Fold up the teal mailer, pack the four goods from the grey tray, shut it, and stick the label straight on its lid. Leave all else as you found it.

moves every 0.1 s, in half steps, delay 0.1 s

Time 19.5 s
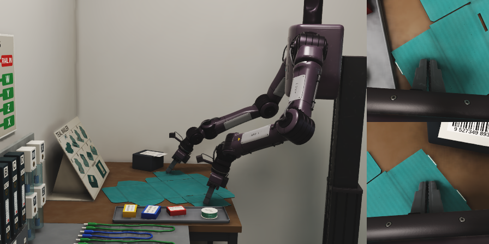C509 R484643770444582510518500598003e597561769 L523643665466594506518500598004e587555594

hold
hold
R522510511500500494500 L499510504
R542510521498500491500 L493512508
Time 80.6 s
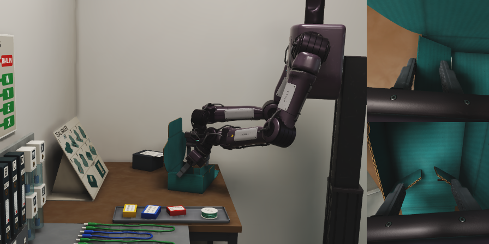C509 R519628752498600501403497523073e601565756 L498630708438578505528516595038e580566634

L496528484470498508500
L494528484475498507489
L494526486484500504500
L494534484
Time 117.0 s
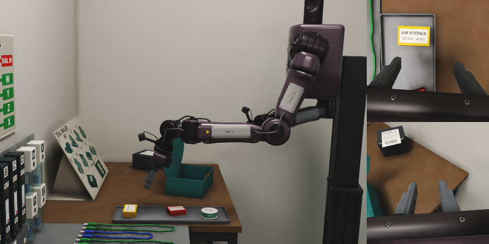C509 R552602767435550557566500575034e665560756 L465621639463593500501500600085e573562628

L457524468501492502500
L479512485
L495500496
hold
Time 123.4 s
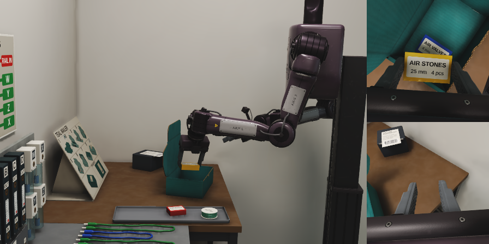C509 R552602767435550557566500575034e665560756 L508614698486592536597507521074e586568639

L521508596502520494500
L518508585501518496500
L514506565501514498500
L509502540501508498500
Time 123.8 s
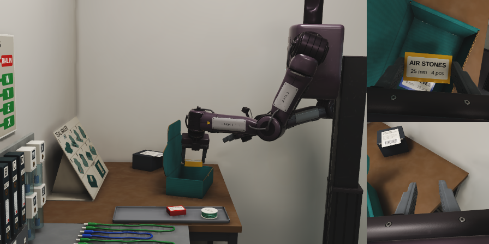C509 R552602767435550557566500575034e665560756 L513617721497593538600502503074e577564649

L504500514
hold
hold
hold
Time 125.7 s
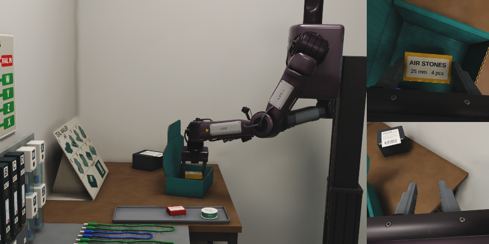C509 R552602767435550557566500575034e665560756 L513634725499593538600501501074e574562647

L502530499
L502522499
L502512499500500500513
hold
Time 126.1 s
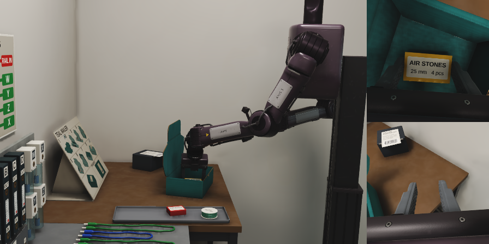C509 R552602767435550557566500575034e665560756 L513641725498593538600501501074e573562647

hold
hold
hold
hold
L502466499
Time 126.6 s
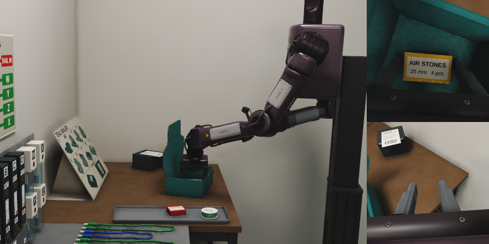C509 R552602767435550557566500575034e665560756 L513641725498593538600501501087e573562647

L502432499
L502408499e516504511
L504400493
L502420459498492506500
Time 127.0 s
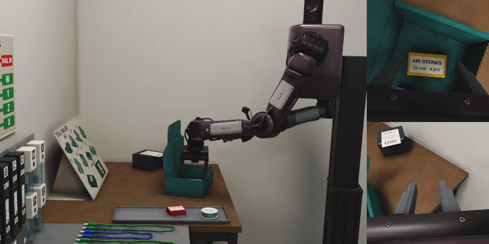C509 R552602767435550557566500575034e665560756 L513625725498593538600502501087e577563648

L499446420495484509496
L496470396495482509500
L487488390495482509500
L482502388493482508500
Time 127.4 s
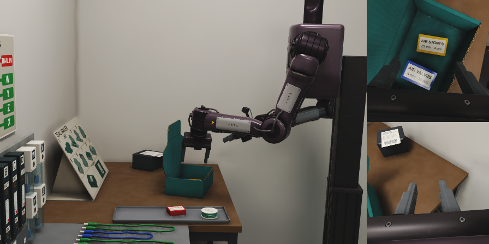C509 R552602767435550557566500575034e665560756 L512615710489593535599508511087e584567643

L479510389492482506500
L476514393493484502500
L473516394494484500500
L473518394492486498500e497498470
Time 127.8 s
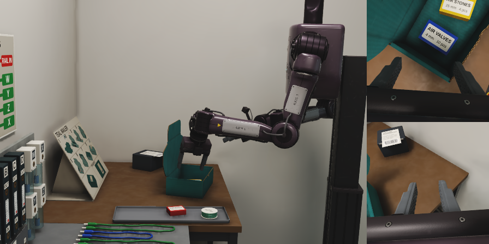C509 R552602767435550557566500575034e665560756 L507616686481594528596513523083e588568631

L475520394493488494500
L477520395495492490500
L479522396493494488500
L482526399493496488500
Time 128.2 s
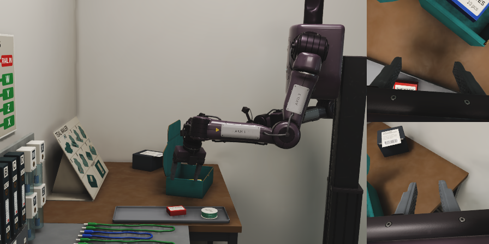C509 R552602767435550557566500575034e665560756 L501621662483596522594510531083e586567625

L483526403493498488500
L486522421495500490500
L492516443496500493500
L497508470
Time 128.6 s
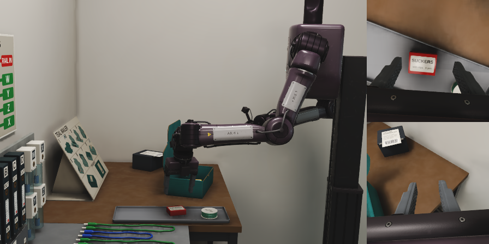C509 R552602767435550557566500575034e665560756 L497627641492598518594502533083e578563618

L500500492
hold
hold
hold
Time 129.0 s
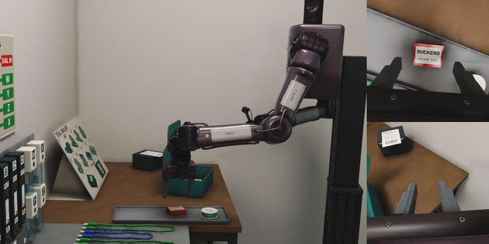C509 R552602767435550557566500575034e665560756 L496628637493598517594501533083e576561616

hold
L503498503
hold
hold
hold
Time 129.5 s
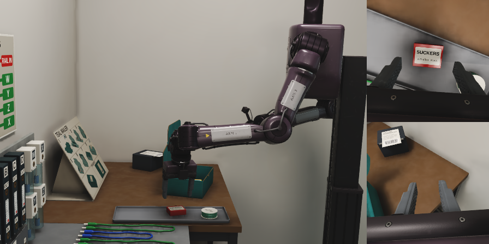C509 R552602767435550557566500575034e665560756 L496628637493598517594501533083e576562616

L503526505
L502552507500502500500
L501552504
L501542504
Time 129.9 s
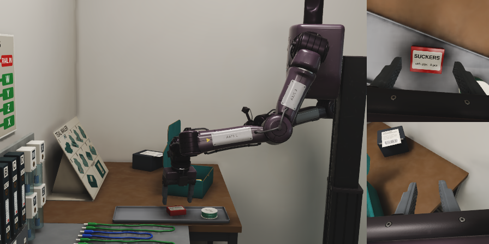C509 R552602767435550557566500575034e665560756 L496637638494598517595501532083e577561615

L501534504
L501524502499500502497
L501512502
hold
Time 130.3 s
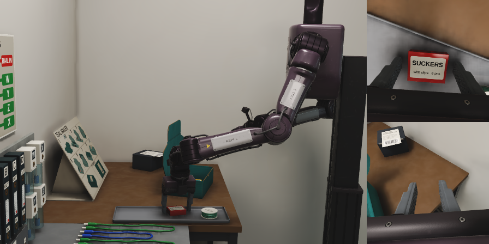C509 R552602767435550557566500575034e665560756 L496643639493598517595501532083e576561615

L504498501500500500497
L502498501500500500497
L502498501500500500497
L502496501500500500497
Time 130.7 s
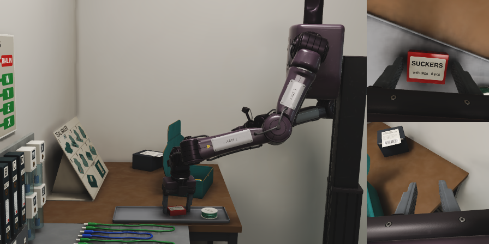C509 R552602767435550557566500575034e665560756 L496643639493598517595501532075e577561615

L502496501500500500497
L502498501500500500497
L502498501500500500497
L502498501500500500497
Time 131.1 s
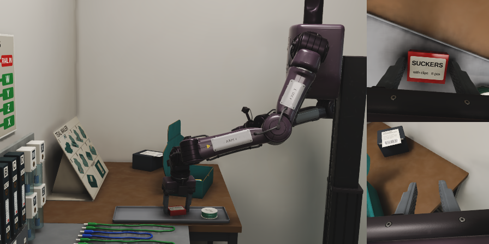C509 R552602767435550557566500575034e665560756 L496643639493598517595501532069e576561615

L502498501500500500497
L504498501500500500497
L504498501499500502497
L502498501499500502497
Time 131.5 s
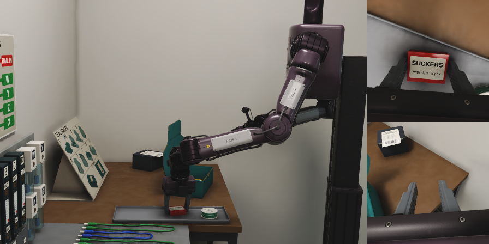C509 R552602767435550557566500575034e665560756 L496643639493598517595501532063e576561615

L502498501500500500497
L501498502500500500497
L501498502500500500497
hold
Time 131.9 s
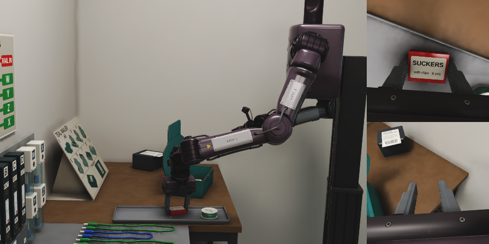C509 R552602767435550557566500575034e665560756 L496643639493598517595501532060e577561615

L502498501500500500497
L502498501500500500497
L502498501500500500497
L502498501500500500497
hold
L502498501500500500497
L504494501
L504470501e504504507
L503444503
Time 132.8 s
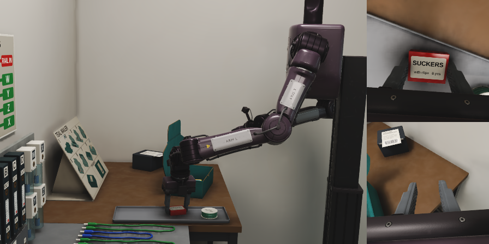C509 R552602767435550557566500575034e665560756 L496642639493598517595501532059e577561615

L506432521499492502500
L511432539499482502500
L516442563498474501500
L518450585498466501500e526522587
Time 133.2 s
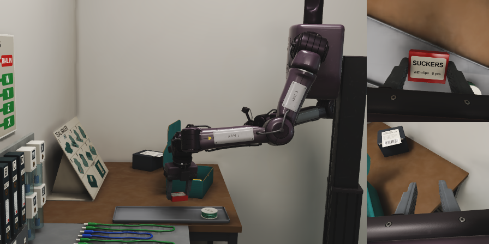C509 R552602767435550557566500575034e665560756 L497629643491598516592502538059e579564619

L519458596500462500500e538522601
L521466598500462500500e536514574
L519472598500462500500
L516478599500460500500
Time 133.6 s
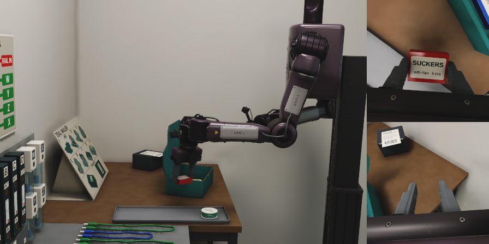C509 R552602767435550557566500575034e665560756 L501619666486598512576503565059e588568639

L514482600502460501500
L514488600502458501500
L512496600502454501500
L509506595504454499500
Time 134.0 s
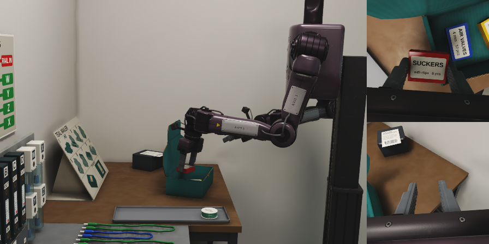C509 R552602767435550557566500575034e665560756 L504616685483598508554503584059e588568640

L506514577504462499500
L503516553504470501500
L503510526502484501500
L503502505502496501500
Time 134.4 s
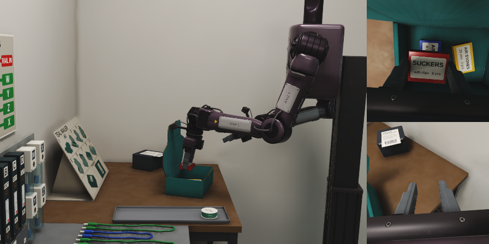C509 R552602767435550557566500575034e665560756 L505619703482598504525501597059e582566643

hold
hold
hold
hold
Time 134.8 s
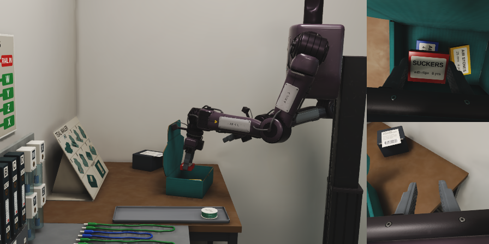C509 R552602767435550557566500575034e665560756 L505619704482598505525500597059e582566642

hold
L501498496
hold
hold
hold
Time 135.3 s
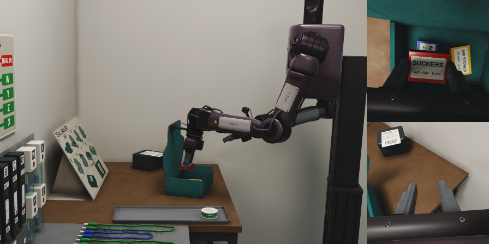C509 R552602767435550557566500575034e665560756 L505619703482598505525500597059e582566642

L501528498
L500556500
L501558498
L501550498
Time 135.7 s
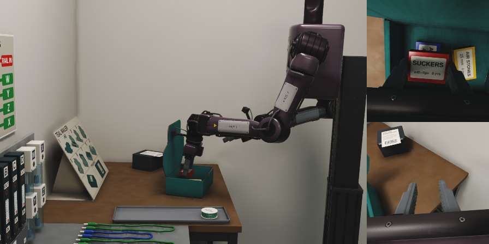C509 R552602767435550557566500575034e665560756 L505627703482598504525500597059e580566641

L501542498
L501536498
L502526499
L502514499500500500513
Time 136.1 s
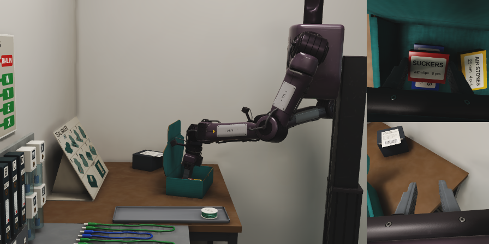C509 R552602767435550557566500575034e665560756 L505637703482598504525500597059e578565640

hold
hold
hold
hold
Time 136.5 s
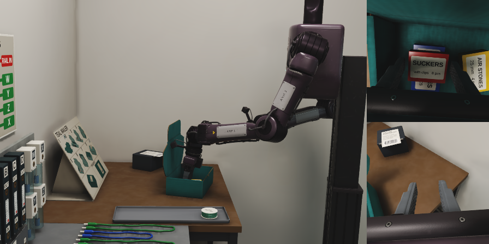C509 R552602767435550557566500575034e665560756 L505638703482598504525500597072e578565640

hold
L502468499
L502436499
L506416493
L511412478500500500504
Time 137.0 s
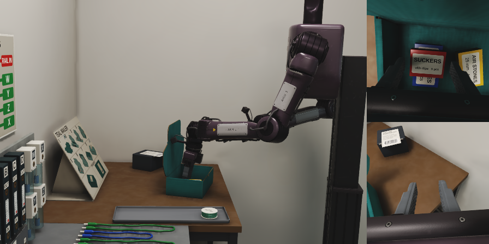C509 R552602767435550557566500575034e665560756 L505628703482598505525500597072e581566640

L520432448500502500500
L529458419500504500508
L532478401498504501500
L531488397
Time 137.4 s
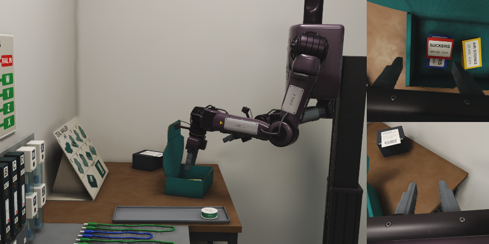C509 R552602767435550557566500575034e665560756 L509616693481598505526500596080e590569639

L529496398500502500500
L528504400500504500500
L530510400498506499500
L530512400
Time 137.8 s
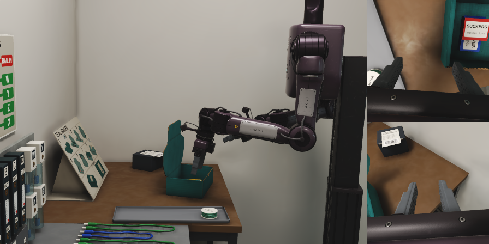C509 R552602767435550557566500575034e665560756 L516615667481598505530501596080e609571635

L529518402500504500500e536498507
L529524404500506500500
L530534409501506498500
L527540416499506498500
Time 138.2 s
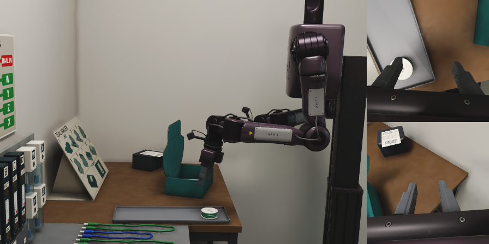C509 R552602767435550557566500575034e665560756 L521619648481598506533500594080e615570637

L521538437498506499500
L513532456500504500500
L507520477
L502504492
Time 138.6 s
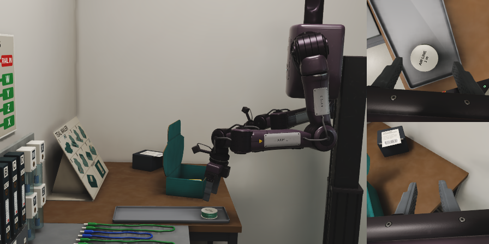C509 R552602767435550557566500575034e665560756 L525627633483598507537500593080e618570632

L502498501
hold
hold
hold
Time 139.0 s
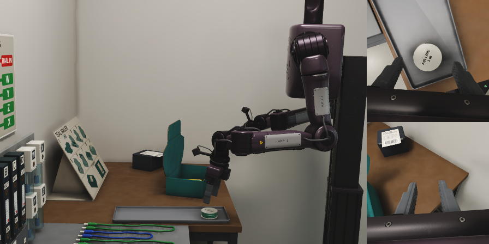C509 R552602767435550557566500575034e665560756 L525628632483598507537500593080e618569631

hold
L503498503
hold
L502500501
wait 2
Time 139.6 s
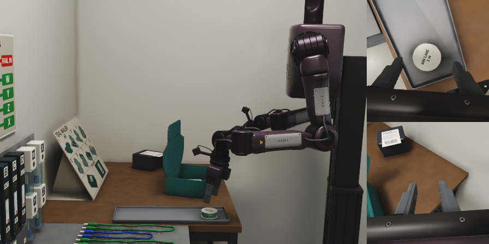C509 R552602767435550557566500575034e665560756 L526628633483598507537500593080e618569631

L499526502
L498552501
L501554498
L500544500
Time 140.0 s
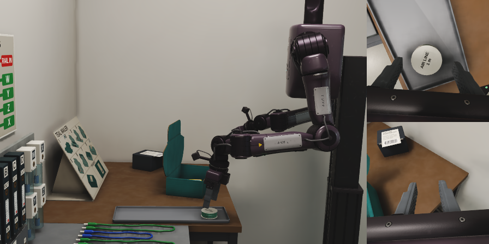C509 R552602767435550557566500575034e665560756 L525634633483598507537500593080e619569624

L499534502
L499526502499500502497
L502512501
L504502501
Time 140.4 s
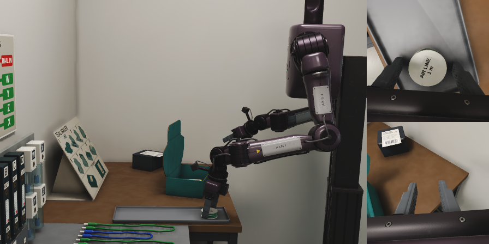C509 R552602767435550557566500575034e665560756 L524643633482598507537500593080e618568618

hold
L502498501500500500497
hold
L502500501500500500497
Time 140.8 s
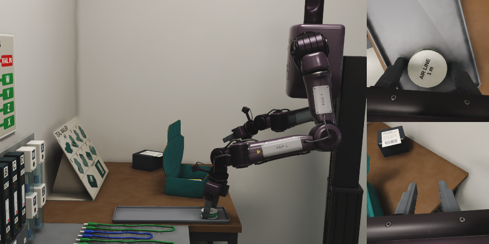C509 R552602767435550557566500575034e665560756 L525643633482598507537500593074e618568618

hold
L502498501500500500497
hold
L500498500500500500497
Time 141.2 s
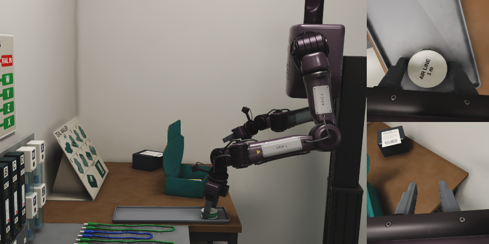C509 R552602767435550557566500575034e665560756 L525643633482598507537500593068e618568618

hold
L502498501500500500497
hold
L502500501500500500497
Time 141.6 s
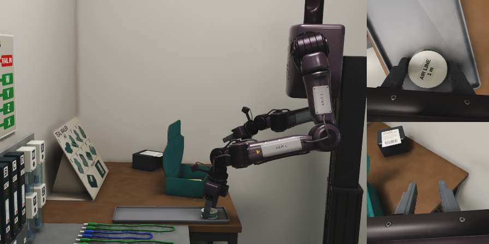C509 R552602767435550557566500575034e665560756 L524643633483598507537500593062e618568618

hold
L502498501500500500497
hold
L502498501500500500497
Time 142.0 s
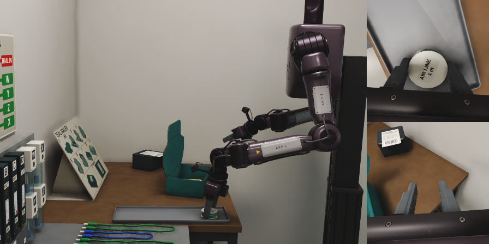C509 R552602767435550557566500575034e665560756 L525643633483598507537500593057e617568618

hold
L502498501500500500497
hold
L502498501500500500497
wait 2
L502470501
L503440505
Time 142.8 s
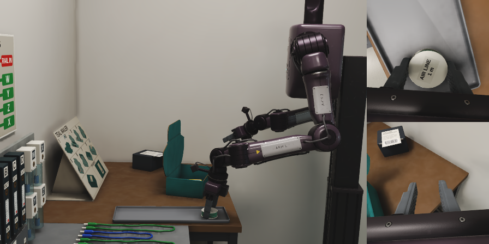C509 R552602767435550557566500575034e665560756 L525641633483598507537500593057e618568620

L502430521
L500432542499502502500
L494440567
L492450588500504500500
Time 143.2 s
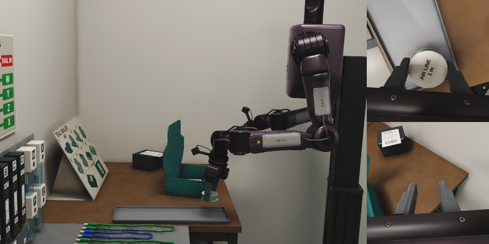C509 R552602767435550557566500575034e665560755 L524627639482598507538500593057e619569628

L490458597
L486464600500504500500
L488472601
L488476603500504500500
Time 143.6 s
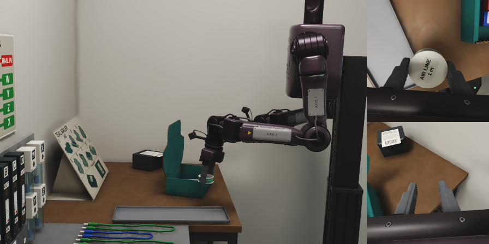C509 R552602767435550557566500575034e665560755 L522619661482598507541501591057e614570634

L486480602
L485484604500504500500
L485488604500504500500
L485492604502504501500
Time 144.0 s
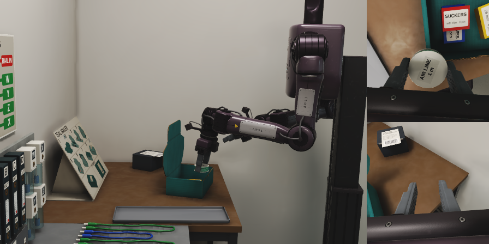C509 R552602767435550557566500575034e665560755 L518615688483598507543501590057e600570637

L485498604502504501497
L485502604502506501500
L488506603502506501500
L490512597500506500500
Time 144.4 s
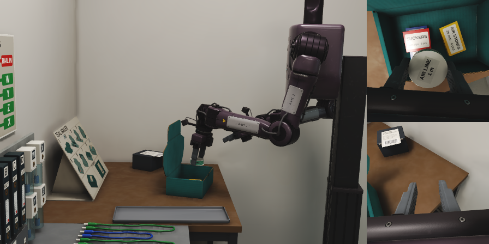C509 R552602767435550557566500575034e665560756 L514616711483598508546501589057e586567645

L491516579
L494516555502504501500
L498510527
hold
